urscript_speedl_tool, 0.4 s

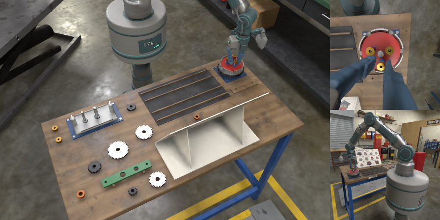R 352 997 1148, 1 100 0, 99 0 12, 24. Base. Camera 1084, -1 77 64, 100 1 0

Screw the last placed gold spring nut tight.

speedl(in_tool([0.013, 0.004, -0.001, 0.00, 0.01, -1.12]), a=5)
rq_move(187)
set_base([0.000, 0.000, 0.000])
